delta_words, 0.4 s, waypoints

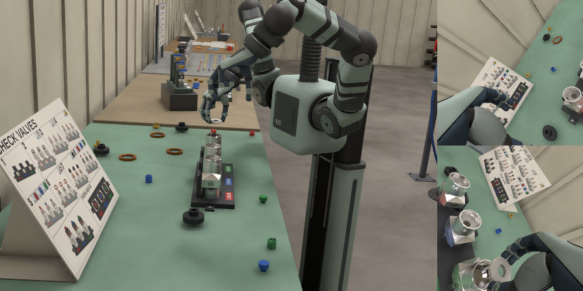R 8 375 1509, -1 100 1, -88 0 -47, 34, tips 13 11 104, 20 57 105, 5 59 105, -8 35 51. L 43 233 1176, 1 100 0, 98 -1 -18, 66, tips 13 0 105, 20 -79 106, 5 -78 106, -8 -34 55. Base. Camera 547, 2 29 96, 100 -5 0

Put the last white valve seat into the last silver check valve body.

R left 1 down 15 near 1 tipnear 1 tipleft 1 close 14t501506500i500498500m500498500r500500500 L right 1 up 1 away 1 close 1t500500500i500500500m500500500r500500500 B500500500
